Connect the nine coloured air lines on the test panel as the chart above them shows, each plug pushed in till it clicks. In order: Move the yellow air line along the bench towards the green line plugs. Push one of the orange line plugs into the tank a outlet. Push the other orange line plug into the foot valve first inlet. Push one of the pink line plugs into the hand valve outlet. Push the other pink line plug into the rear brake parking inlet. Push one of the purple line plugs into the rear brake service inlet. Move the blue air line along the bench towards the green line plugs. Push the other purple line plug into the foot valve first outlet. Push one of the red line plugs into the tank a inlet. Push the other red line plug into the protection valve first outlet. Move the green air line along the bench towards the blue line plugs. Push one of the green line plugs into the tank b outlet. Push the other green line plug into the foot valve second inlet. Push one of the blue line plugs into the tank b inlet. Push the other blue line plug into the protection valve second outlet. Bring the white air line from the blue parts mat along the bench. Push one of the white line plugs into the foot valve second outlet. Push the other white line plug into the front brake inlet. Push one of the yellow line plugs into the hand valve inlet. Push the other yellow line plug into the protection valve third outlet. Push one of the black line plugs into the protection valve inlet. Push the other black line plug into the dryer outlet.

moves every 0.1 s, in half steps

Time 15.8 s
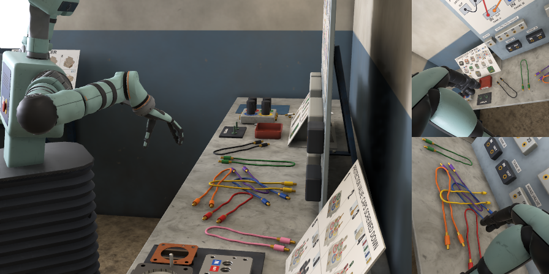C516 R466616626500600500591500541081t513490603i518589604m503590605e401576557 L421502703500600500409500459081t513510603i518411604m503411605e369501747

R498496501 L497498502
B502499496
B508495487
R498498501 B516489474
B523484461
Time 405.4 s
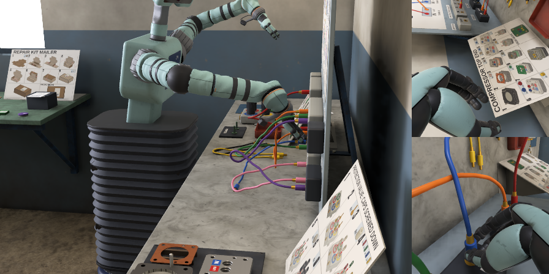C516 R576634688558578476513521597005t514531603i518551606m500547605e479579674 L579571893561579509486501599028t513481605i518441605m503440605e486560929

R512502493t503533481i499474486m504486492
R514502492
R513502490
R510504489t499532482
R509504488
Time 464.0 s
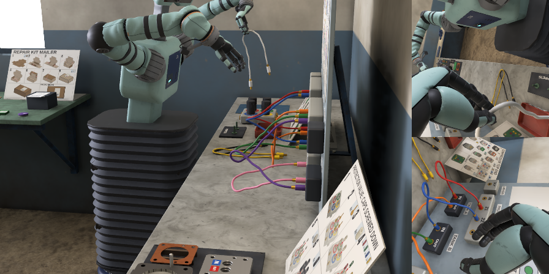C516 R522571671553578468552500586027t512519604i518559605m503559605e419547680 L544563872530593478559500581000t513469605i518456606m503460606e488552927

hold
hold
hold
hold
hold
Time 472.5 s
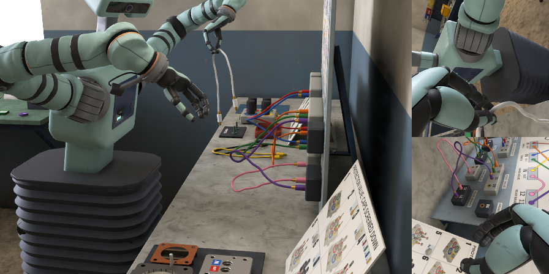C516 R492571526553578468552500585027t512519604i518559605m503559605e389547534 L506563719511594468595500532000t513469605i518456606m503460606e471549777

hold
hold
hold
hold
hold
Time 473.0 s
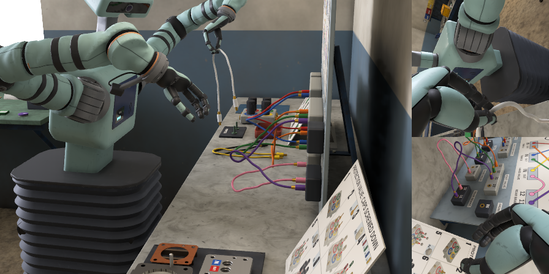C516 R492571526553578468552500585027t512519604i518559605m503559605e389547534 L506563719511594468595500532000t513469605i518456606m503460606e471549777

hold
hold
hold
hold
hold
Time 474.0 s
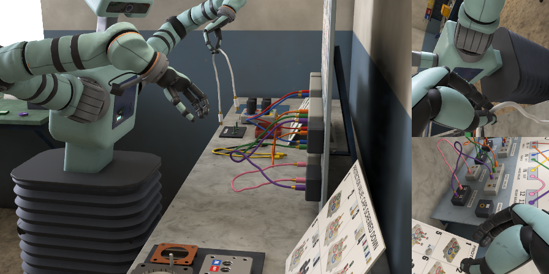C516 R492571526553578468552500585027t512519604i518559605m503559605e389547534 L506563719511594468595500532000t513469605i518456606m503460606e471549777

hold
hold
hold
hold
hold
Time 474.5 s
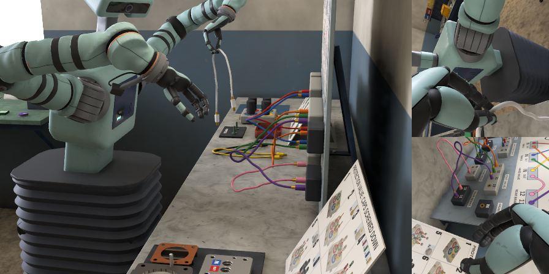C516 R492571526553578468552500585027t512519604i518559605m503559605e389547534 L506563719511594468595500532000t513469605i518456606m503460606e471549777

hold
hold
hold
hold
hold
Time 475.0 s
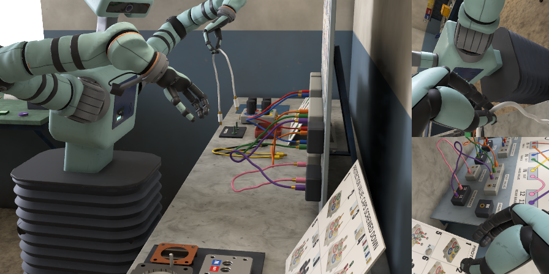C516 R492571526553578468552500585027t512519604i518559605m503559605e389547534 L506563719511594468595500532000t513469605i518456606m503460606e471549777

hold
hold
hold
hold
hold
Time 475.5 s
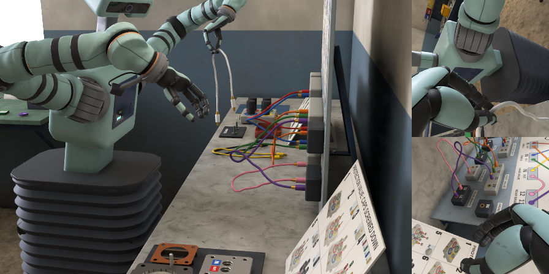C516 R492571526553578468552500585027t512519604i518559605m503559605e389547534 L506563719511594468595500532000t513469605i518456606m503460606e471549777

hold
hold
hold
hold
hold
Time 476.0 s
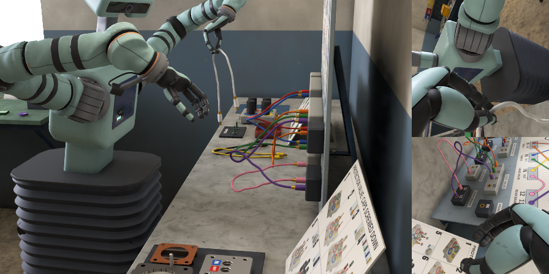C516 R492571526553578468552500585027t512519604i518559605m503559605e389547534 L506563719511594468595500532000t513469605i518456606m503460606e471549777

hold
hold
hold
hold
hold
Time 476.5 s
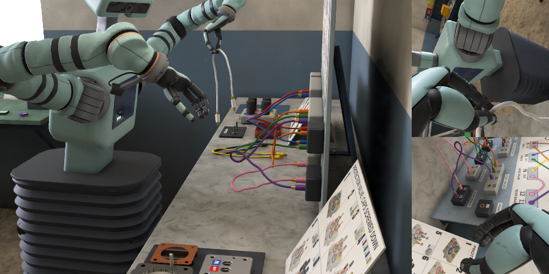C516 R492571526553578468552500585027t512519604i518559605m503559605e389547534 L506563719511594468595500532000t513469605i518456606m503460606e471549777

hold
hold
hold
hold
hold
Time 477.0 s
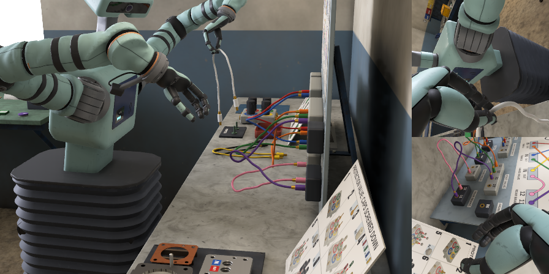C516 R492571526553578468552500585027t512519604i518559605m503559605e389547534 L506563719511594468595500532000t513469605i518456606m503460606e471549777

hold
hold
hold
hold
hold
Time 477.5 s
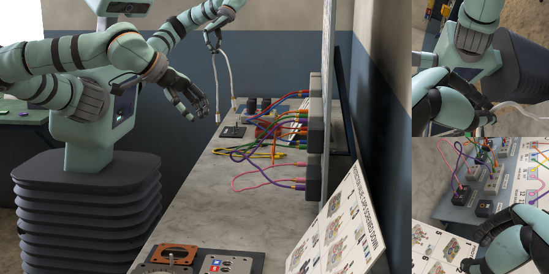C516 R492571526553578468552500585027t512519604i518559605m503559605e389547534 L506563719511594468595500532000t513469605i518456606m503460606e471549777

hold
hold
hold
hold
hold
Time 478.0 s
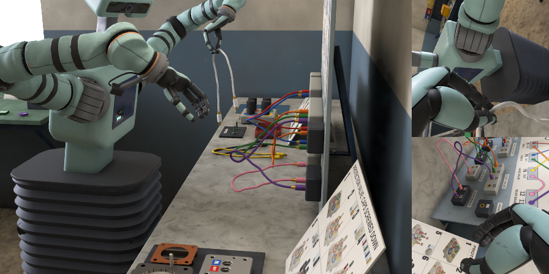C516 R492571526553578468552500585027t512519604i518559605m503559605e389547534 L506563719511594468595500532000t513469605i518456606m503460606e471549777

hold
hold
hold
hold
hold
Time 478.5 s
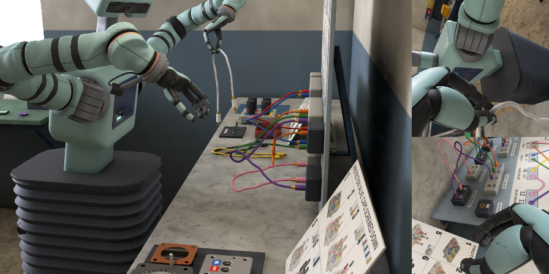C516 R492571526553578468552500585027t512519604i518559605m503559605e389547534 L506563719511594468595500532000t513469605i518456606m503460606e471549777

hold
hold
hold
hold
hold
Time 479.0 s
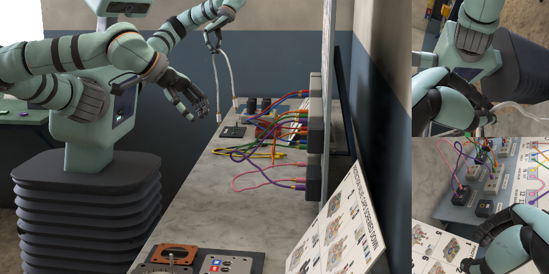C516 R492571526553578468552500585027t512519604i518559605m503559605e389547534 L506563719511594468595500532000t513469605i518456606m503460606e471549777

hold
hold
hold
hold
hold
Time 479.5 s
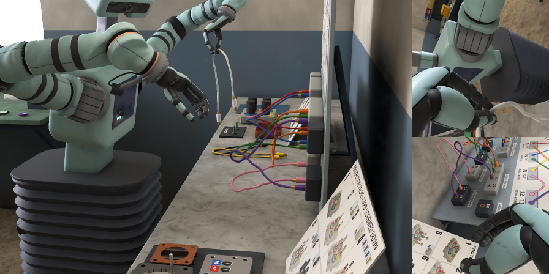C516 R492571526553578468552500585027t512519604i518559605m503559605e389547534 L506563719511594468595500532000t513469605i518456606m503460606e471549777

hold
hold
hold
hold
hold
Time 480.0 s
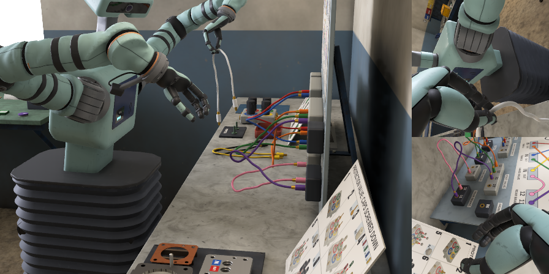C516 R492571526553578468552500585027t512519604i518559605m503559605e389547534 L506563719511594468595500532000t513469605i518456606m503460606e471549777

hold
hold
hold
hold
hold
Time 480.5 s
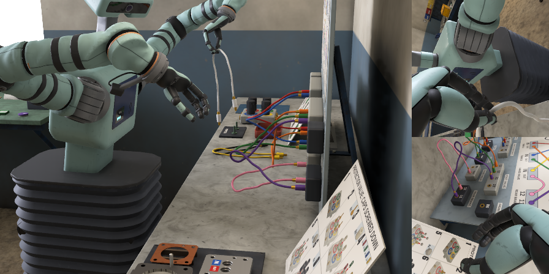C516 R492571526553578468552500585027t512519604i518559605m503559605e389547534 L506563719511594468595500532000t513469605i518456606m503460606e471549777

hold
hold
hold
hold
hold
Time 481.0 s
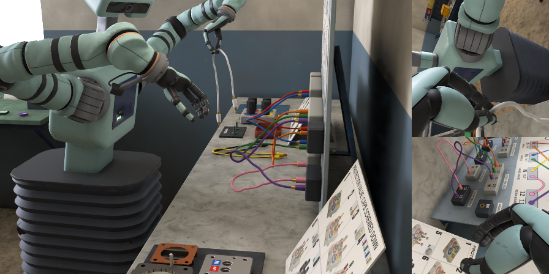C516 R492571526553578468552500585027t512519604i518559605m503559605e389547534 L506563719511594468595500532000t513469605i518456606m503460606e471549777

hold
hold
hold
hold
hold
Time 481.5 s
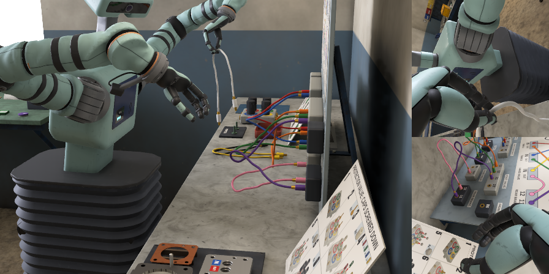C516 R492571526553578468552500585027t512519604i518559605m503559605e389547534 L506563719511594468595500532000t513469605i518456606m503460606e471549777

hold
hold
hold
hold
hold
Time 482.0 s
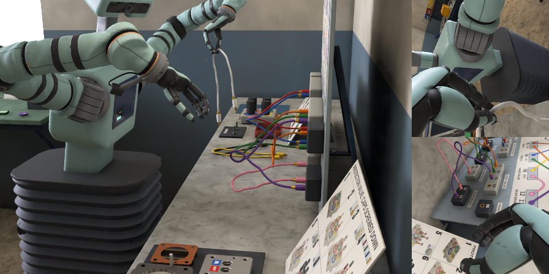C516 R492571526553578468552500585027t512519604i518559605m503559605e389547534 L506563719511594468595500532000t513469605i518456606m503460606e471549777

hold
hold
hold
hold
hold
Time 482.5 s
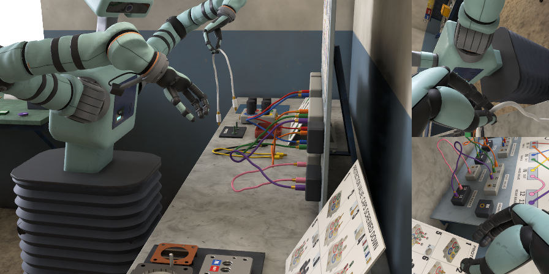C516 R492571526553578468552500585027t512519604i518559605m503559605e389547534 L506563719511594468595500532000t513469605i518456606m503460606e471549777

hold
hold
hold
hold
hold
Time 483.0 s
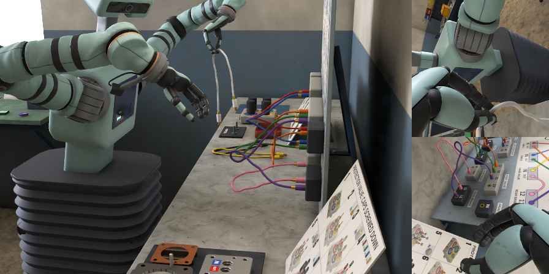C516 R492571526553578468552500585027t512519604i518559605m503559605e389547534 L506563719511594468595500532000t513469605i518456606m503460606e471549777

hold
hold
L496498498
L495498480
L492498458501502497500
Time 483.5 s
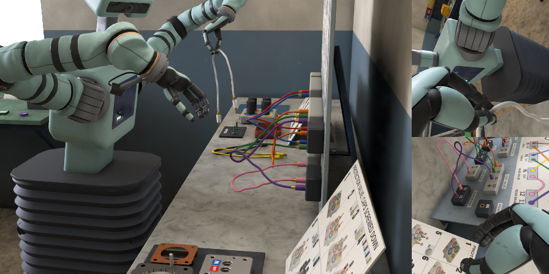C516 R492571526553578468552500585027t512519604i518559605m503559605e389547534 L506564716511594468595500532000t513469605i518456606m503460606e472549776

L487498435500502496500
L483498417500502496500
L481496409500502496500
L480496407500504496500
L481498409
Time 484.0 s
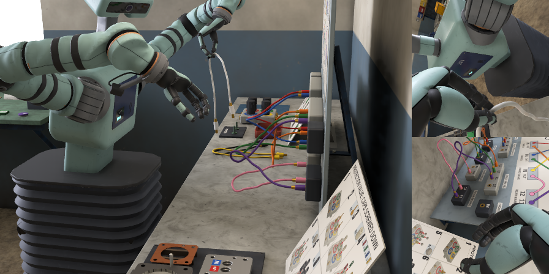C516 R492571525553579468552500585027t512519604i518559605m503559605e389547534 L502564692514594469596495529000t513469605i518456606m503460606e483546769

L481498409498502497500e546480452
L481498409497502495500
L478498408499502494500
L478496408499504494500
L481496409497504495500
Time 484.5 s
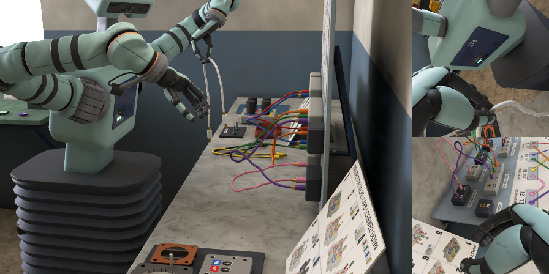C516 R492571525553578468552500585027t512519604i518559605m503559605e389547534 L498564669517594470596491526000t514469605i518456606m503460606e496541753

L481496409497504495500
L480498412499504494500
L480500412499502494500
L481502409498504492500e519478414
L483504408498504492500
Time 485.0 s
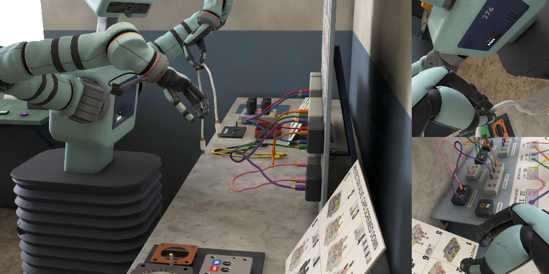C516 R492571525553578468552500585027t512519604i518559605m503559605e389547535 L493564641521593469596486522000t514468605i518456606m503461606e505535730

L485506409499504494500
L487510408499504494500
L491514406498504492500
L494518404497504490500
L496522407498504489500
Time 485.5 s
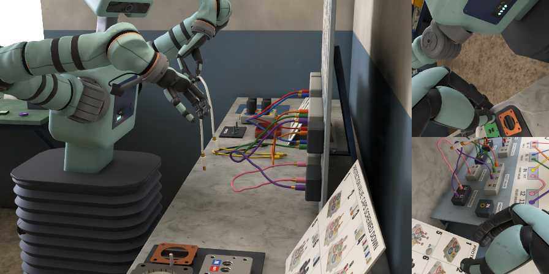C516 R492571525553579468552500585027t512519604i518559605m503559605e389547534 L490569614525592469596480518000t514468605i518456606m503461606e506533703

L502528410498506489500
L512534414497506490500
L525540425497506490500
L537544436498504489500
L550550452498502492500
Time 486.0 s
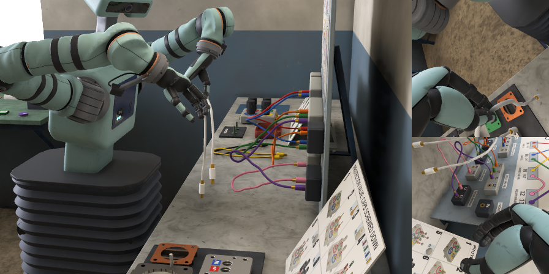C516 R492571525553579468552500585027t512519604i518559605m503559605e389546535 L496579594530590468595473513000t514468605i518457606m503461606e502539680

L559556467497502495500
L566560477499502494500
L567562484499502494500
L557560490497502495500
L546554491
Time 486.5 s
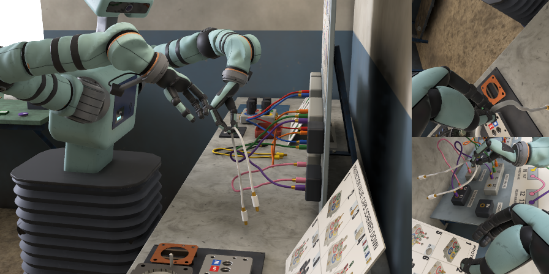C516 R492571525553579468552500585027t512519604i518559605m503559605e389546535 L514598586532589466595470511000t514468605i518457606m503461606e502551671

L534542494
L522530498
L510514501
L502502503
hold
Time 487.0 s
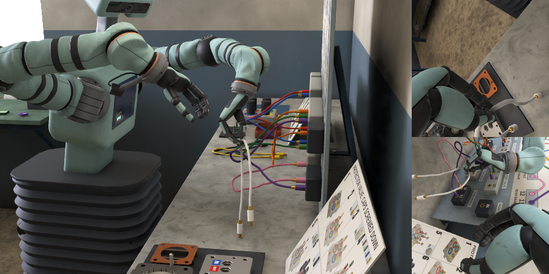C516 R492571525553578468552500585027t512519604i518559605m503559605e389546535 L518603585533588466595469511000t514468605i518457606m503461606e502557668

hold
hold
hold
hold
L499496505
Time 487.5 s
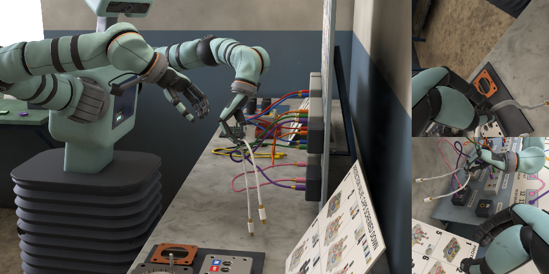C516 R492571525553579468552500585027t512519604i518559605m503559605e389546535 L519603585533588466594469511000t514468605i518457606m503461606e502557668

hold
hold
hold
hold
hold
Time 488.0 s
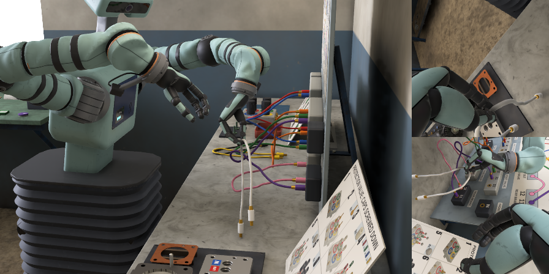C516 R492571525553579468552500585027t512519604i518559605m503559605e389546535 L519603585533588466594469511000t514468605i518457606m503461606e502557668

hold
L484504516
L469510530
L457516542
L449524551
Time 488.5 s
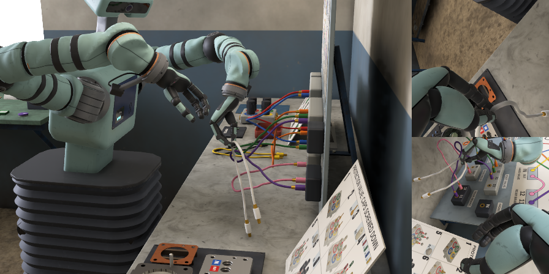C516 R492571525553579468552500585027t512519604i518559605m503559605e389546535 L512607592533588466594469512000t514468605i518457606m503461606e507555676

L447530552
L448534549
L450538548
L451540547
L455544545
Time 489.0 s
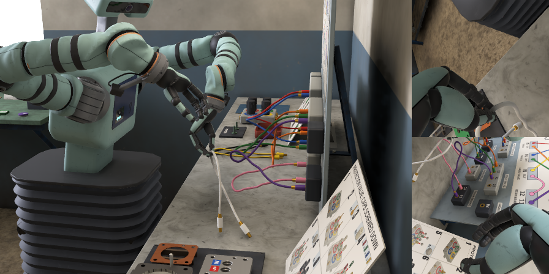C516 R492571525553579468552500585027t512519604i518559605m503559605e389547535 L498618605533588466594469512000t514467605i518457606m503461606e513556689

L457548544
L457548542
L459550541
L460554538
L463558536
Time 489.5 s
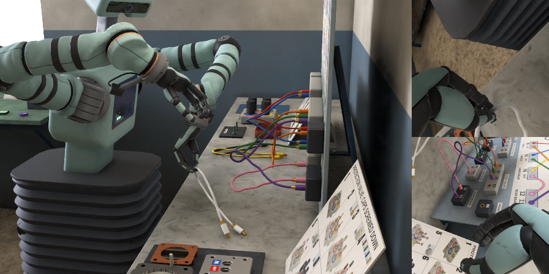C516 R492571525553578468552500585027t512519604i518559605m503559605e389547535 L487633615533588466594469512000t514467605i518457606m503461606e515560694

L467560531
L471562529
L475566524e501528486
L479568519e500532484
L484566516
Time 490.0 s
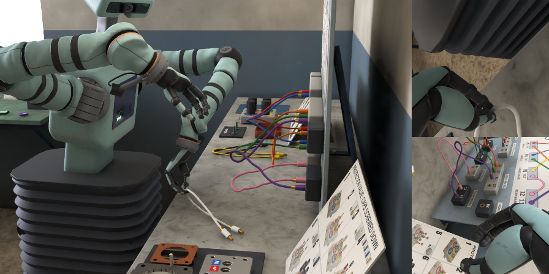C516 R492571525553578468552500585027t512519604i518559605m503559605e389547535 L480652621533588466595469511000t514467605i518457606m503461606e516568693

L488560514
L490548511
L493532509
L496516505
hold
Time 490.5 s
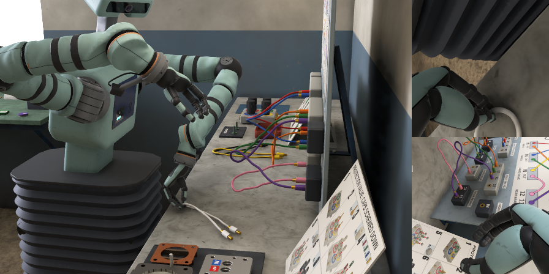C516 R492571525553579468552500585027t512519604i518559605m503559605e389547534 L479662623533588466595469511000t514466605i518457605m503461605e516576691

hold
hold
Lt504466480i497522488m501511493
Lt501484492i499507496m500498498
Lt499507499i500489500m500485501
Lt499516500i500480501m500481501
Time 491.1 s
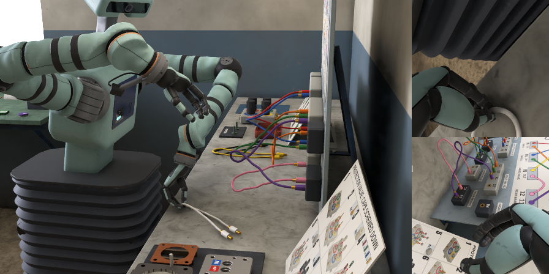C516 R492571525553579468552500585027t512519604i518559605m503559605e389547534 L479662623533588466595469511000t514466604i518455605m503456605e516576691

Lt498519500i499482499m500484499
Lt499513500i499489499m500489499
Lt500505500i500496499m500496499
Lt500500501i500500501
hold
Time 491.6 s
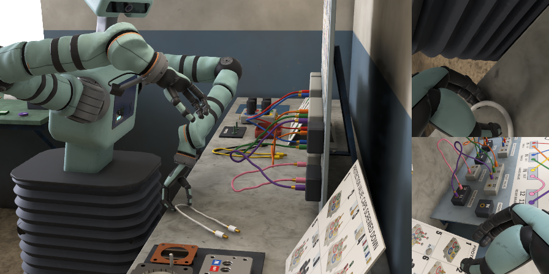C516 R492571525553579468552500585027t512519604i518559605m503559605e389547534 L479662623533588466595469511032t512483604i518438605m503439605e516576691

Lt500499500i500501500
hold
hold
L499494503
L499492503
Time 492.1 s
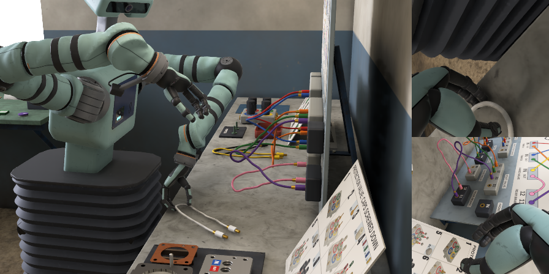C516 R492571525553579468552500585027t512519604i518559605m503559605e389547534 L479662623533588466595469511030t513482604i518439605m503439605e516576691

L498482501
L497468502
L499452503
L499436503
L497442502
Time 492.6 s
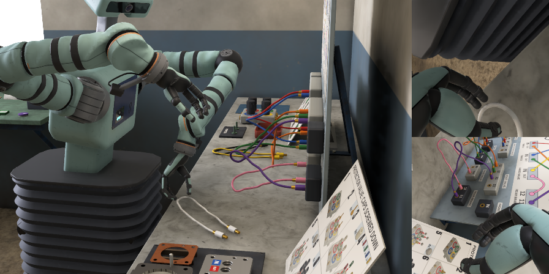C516 R492571525553579468552500585027t512519604i518559605m503559605e389547535 L479652623533588466594469511030t513482604i518439605m503439605e516569693

L497472502
hold
hold
L499498503
hold
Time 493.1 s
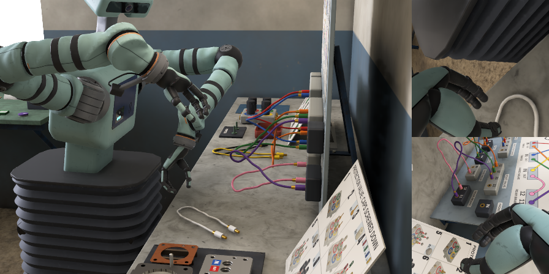C516 R492571525553579468552500585027t512519604i518559605m503559605e389547534 L479649623533588466595469511030t513482604i518439605m503439605e516567694

L501498502
hold
hold
hold
B500504500
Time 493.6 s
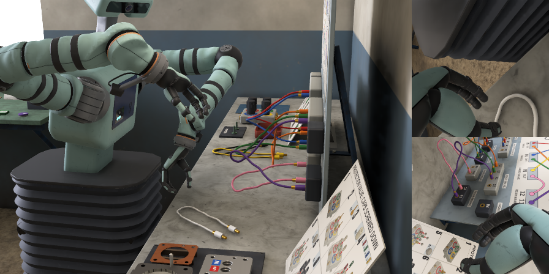C516 R492571525553578468552500585027t512519604i518559605m503559605e389547534 L479649623533588466595469511030t513482604i518439605m503439605e516567694

B500514500
B499529500
B499542500
B499551500
L499496510500500500500 B499556500
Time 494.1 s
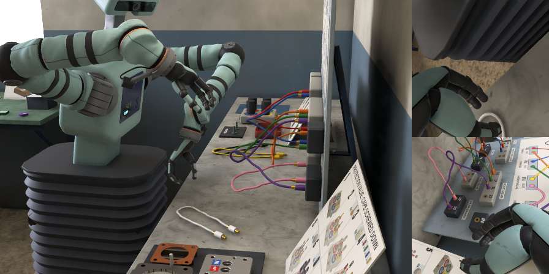C516 R496571547553578468552500585027t512519604i518559605m503559605e392546552 L483649644533588466595469511030t513482604i518439605m503439605e520567712

B498555500
B498549501
B499539501
B500526500
hold
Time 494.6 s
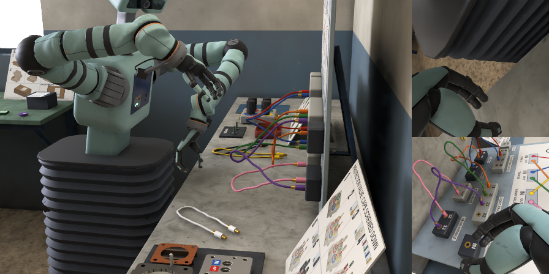C516 R501570568553578467552500585027t512519604i518559605m503559605e397547575 L487648665533588466595469511030t513482604i518439605m503439605e524567735

hold
hold
L496498498
hold
hold
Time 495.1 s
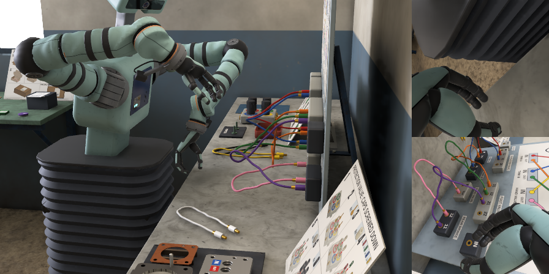C516 R500571566553578468552500585027t512519604i518559605m503559605e397547575 L487649664533588467594469511030t513482604i518439605m503439605e524567735

hold
hold
hold
hold
R500508507 L500484504t500498500i500502500m500502500
